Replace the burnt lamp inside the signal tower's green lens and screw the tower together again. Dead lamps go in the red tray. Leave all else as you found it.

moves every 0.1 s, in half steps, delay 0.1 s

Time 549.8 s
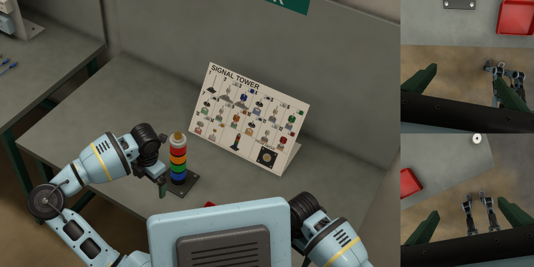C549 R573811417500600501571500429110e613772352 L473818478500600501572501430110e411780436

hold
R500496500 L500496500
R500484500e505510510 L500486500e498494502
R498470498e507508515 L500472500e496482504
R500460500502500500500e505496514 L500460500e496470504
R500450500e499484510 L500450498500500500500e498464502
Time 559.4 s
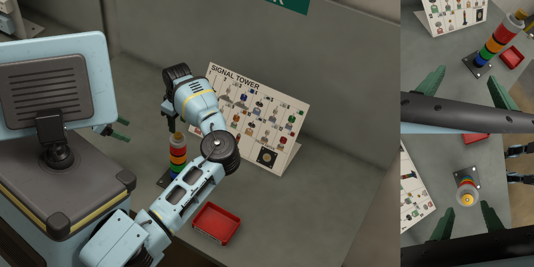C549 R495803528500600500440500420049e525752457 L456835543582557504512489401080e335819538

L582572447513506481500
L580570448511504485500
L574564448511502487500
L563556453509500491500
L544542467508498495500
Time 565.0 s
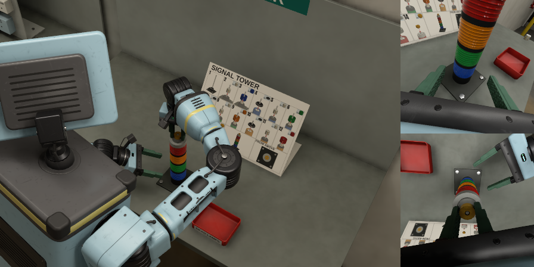C549 R495817528500600500401500511029e528768458 L480855527590542507507500400080e354845519

R500500500500474500500
hold
R498500500500508500500
R500500500500550500500
R500500500500594500500
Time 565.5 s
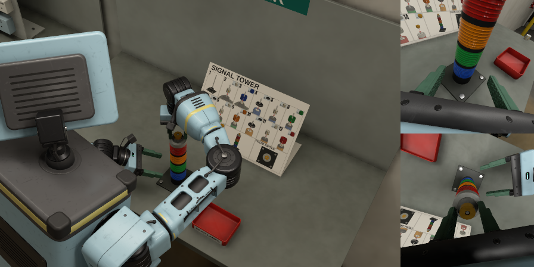C549 R495817528500600500401500514040e528768458 L480855527590542507507500400080e354845519

R500500500500616500500e500494500
R500500500500620500500
R500500500500620500500
R500500500500618500500e500494500
R500500500500618498500
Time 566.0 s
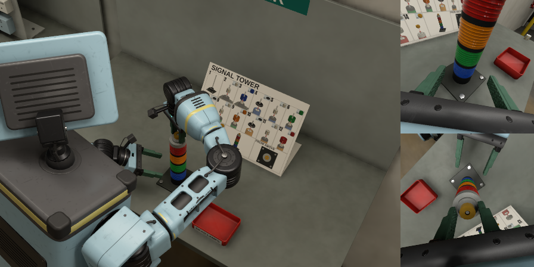C549 R495817528500600500467500594040e528767458 L480855527590542507507500400080e354845519

R502498500500620498500
R500500500500620500500e498494500
R500500500500620500500
R500500500500620500500e498490500
R500502500500618500500
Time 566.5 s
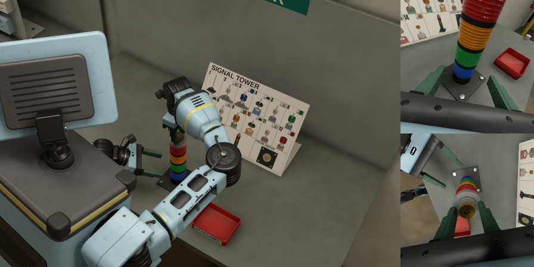C549 R496817528500600500571500571040e527765457 L480855527590542507507500400080e354845519

R500500500500618500500
R500500500500620500500e500492500
R500500500500620500500
R500498500500618500500
R500500500500618500500e498490500
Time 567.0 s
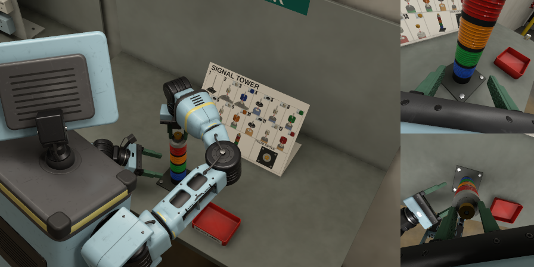C549 R496817528500600500595500469040e527764457 L480855527590542507507500400080e354845519

R500500500500620500500
R500500500500620500500
R500500500500620500500e498490500
R500500500500620500500
R500498500500618500500
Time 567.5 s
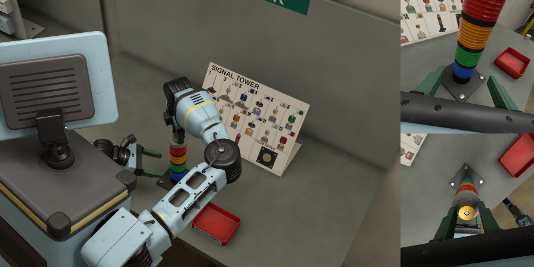C549 R496817528500600500513500401040e527761457 L480855527590542507507500400080e354845519

R500502498500618500500e498488500
R500500500500612498480
R500500500500570500500
R500502500500526500500
hold
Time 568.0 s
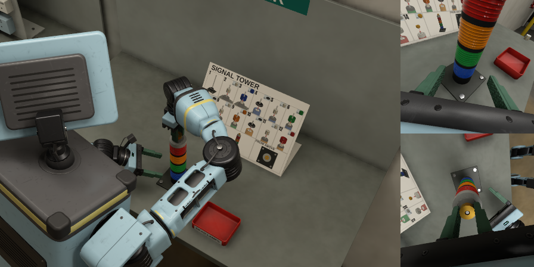C549 R496817528500600500441500419025e527759457 L480855527590542507507500400080e354845519

R500502500500490500500
R500502500500450500494
R500502500500406500500e502506500
R500502500500384500500
R500502500500378500500
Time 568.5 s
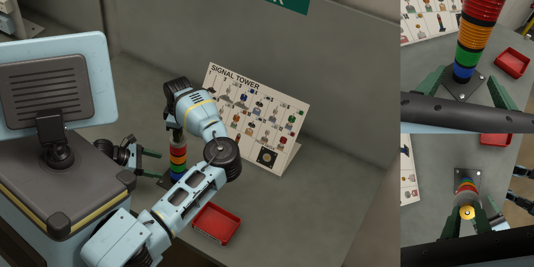C549 R496817528500600500483500401025e527760457 L480855527590542507507500400080e354845519

R500502500500378500500e502510500
R500500498500378500500
R500500498500380500500
R500500498500380500500e502508500
R500500498498378502500
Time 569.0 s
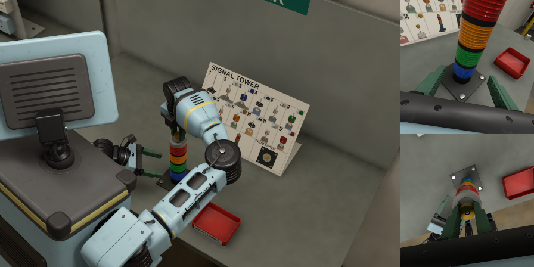C549 R496817528500600500581500442025e527763457 L480855527590542507507500400080e354845519

R500502498498378500500e500506500
R500500498500380500500
R500500498500380500500
R502500498500380500500e502506500
R502500498500380500500
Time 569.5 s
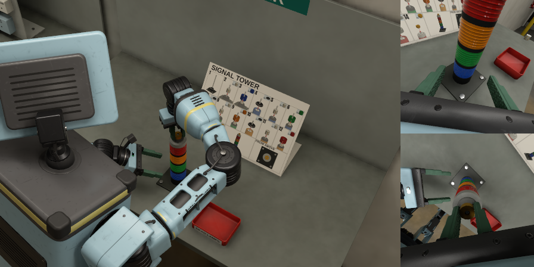C549 R495817528500600500588500548025e528765458 L480855527590542507507500400080e354845519

R502500498500380500500
R502500498498380500500e500504500
R502500498498382500500
R502500500500382500500
R502500500498380500500e500502500
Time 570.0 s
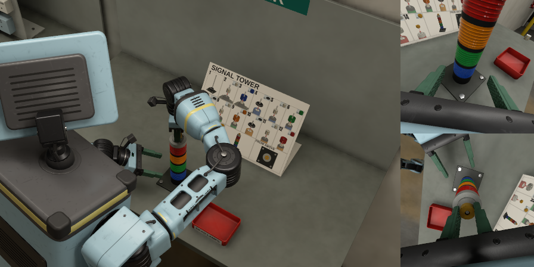C549 R495817528500600500485500599025e528767458 L480855527590542507507500400080e354845519

R502500500498380500500
R502500500500380500500
R502500500500382500500e500502500
R502500500500382500500
R502500500500388500500
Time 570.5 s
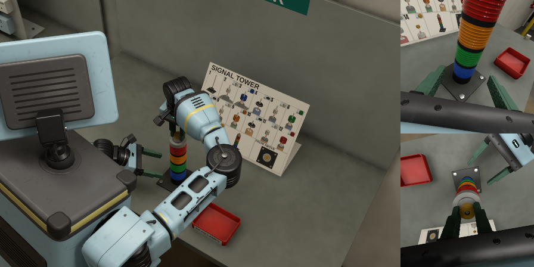C549 R495817528500600500405500531025e528768458 L480855527590542507507500400080e354845519

R502500500500430500500
R500500500500474500500
hold
hold
R500502500500500500515
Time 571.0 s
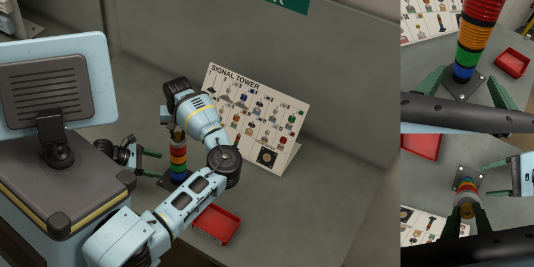C549 R495817528500600500400500499025e528768458 L480855527590542507507500400080e354845519

hold
hold
hold
R500500500500508500500
R500498500500550500500e498490500
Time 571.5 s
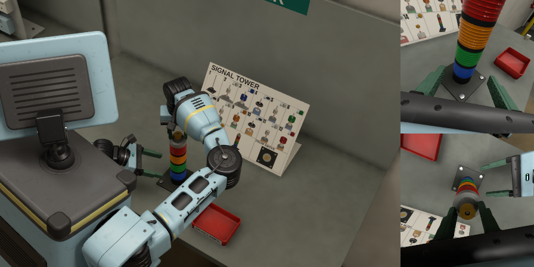C549 R495817528500600500400500501040e528769458 L480855527590542507507500400080e354845519

R500500500500594500500
R500500500500616500500
R500502500500620500500e500496500
R500498500500618500500
R500498500500618500500
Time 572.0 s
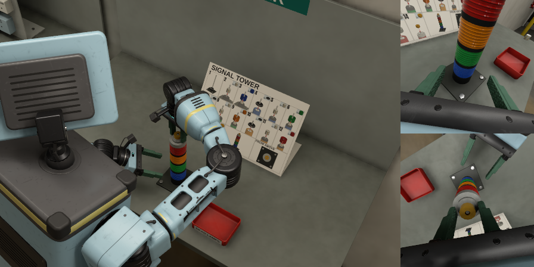C549 R496817528500600500447500585040e528767458 L480855527590542507507500400080e354845519

R500500500500620500500e500494500
R500500500500620500500
R500500500500620500500e500490500
R500500500500620500500
R500500500500618500500
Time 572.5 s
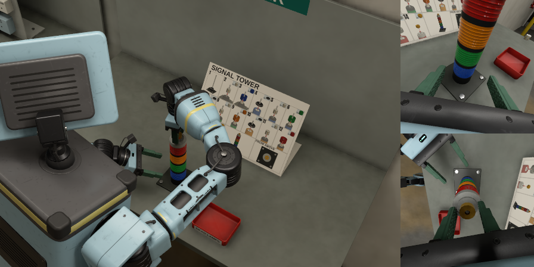C549 R496817528500600500553500585040e528765457 L480855527590542507507500400080e354845519

R500500500500618500500e498494500
R500500500498620500500
R500500500500620500500e498490500
R500502500500620500500
R500498500500618500500
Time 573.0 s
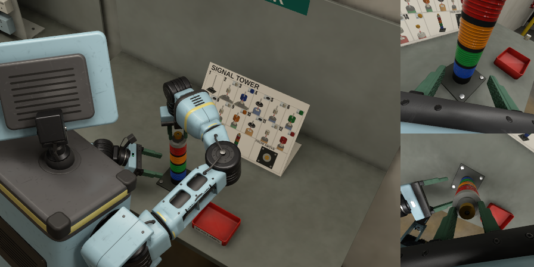C549 R496817528500600500599500490040e527764457 L480855527590542507507500400080e354845519

R500500500500618500500e500490500
R500500500500620500500
R500500500500620500500
R500498500500620500500e498488498
R500500500500620500500
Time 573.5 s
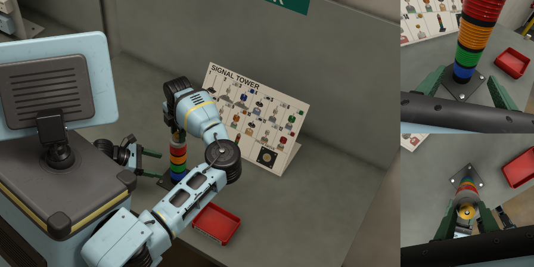C549 R496817528500600500535500406040e527762457 L480855527590542507507500400080e354845519

R500500500500618500500
R500502500500618500500e498490500
R500500500500612498480
R500498500500570500500
R500502500500526500500
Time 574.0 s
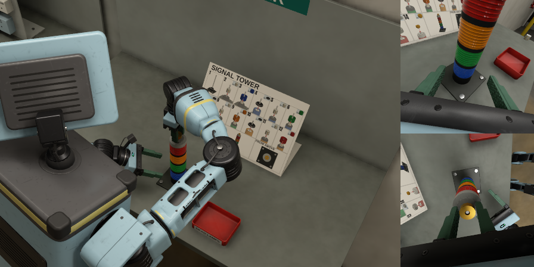C549 R496817528500600500443500418027e527759457 L480855527590542507507500400080e354845519

hold
R500502500500490500500
R500502500500450500492
R500500500500406500500e502506500
R500500500500384500500
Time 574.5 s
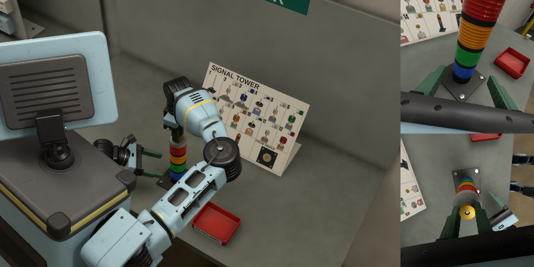C549 R496817528500600500473500404026e527760457 L480855527590542507507500400080e354845519

R500500500500380500500
R500500500500380500500e502508500
R500500498500380502500
R500500498498380502500
R500500498498380500500e500506500
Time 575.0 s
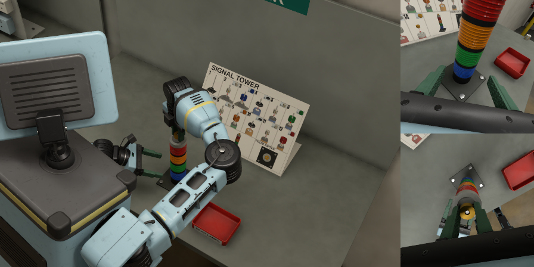C549 R495817528500600500575500434026e527763457 L480855527590542507507500400080e354845519

R500500498500380500500
R500500498500380500500
R500500498500382500500e500504500
R500500498500382500500
R502500498500380500500
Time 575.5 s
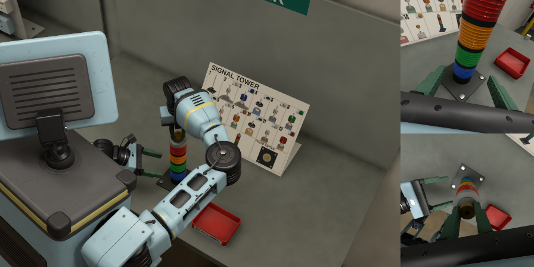C549 R495817528500600500593500538026e528765457 L480855527590542507507500400080e354845519

R502500498500380500500e502504500
R502500498500380500500
R502500498500380500500
R502500498500382500500e500504500
R502500500500382500500
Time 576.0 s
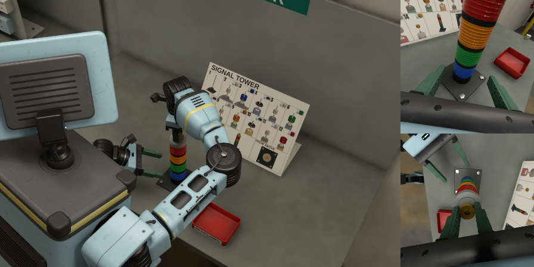C549 R495817528500600500507500600026e528766457 L480855527590542507507500400080e354845519

R502500500500380500500
R502500500500380500500e500502502
R502500500500380500500
R502500500500382500500
R502500500500382500500e500502500
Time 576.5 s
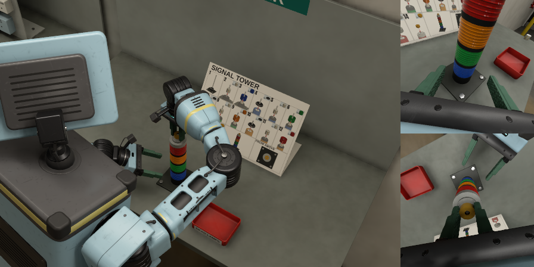C549 R495817528500600500414500551026e528768458 L480855527590542507507500400080e354845519

R502500500500388500514
R500500500500428500500
hold
hold
R500500500500508500500
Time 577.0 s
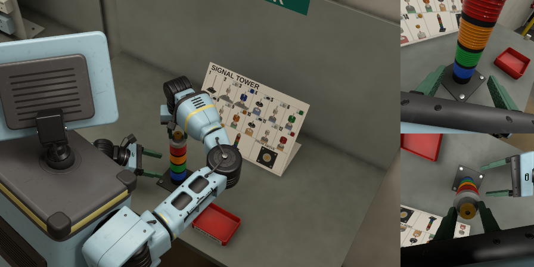C549 R496817528500600500400500499040e528768458 L480855527590542507507500400080e354845519

R500500500500550500500
R500502500500594500500e500494500
R500502500500616500500
R500500500500618500500
R500498500500618500500e500494500
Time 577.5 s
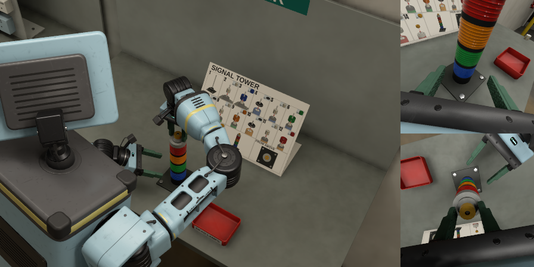C549 R495817528500600500430500571040e528768458 L480855527590542507507500400080e354845519

R500500500500620500500
R500500500500620498500
R500500500500620500500e498492500
R500500500500620500500
R502500500500620500500
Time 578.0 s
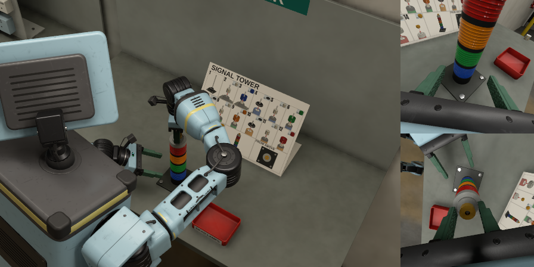C549 R496817528500600501533499594040e528766457 L480855527590542507507500400080e354845519

R500502500498618500500e498494502
R500498500500618500500
R498498500500620500500
R500500500500620500500e500492500
R500500500500620500500
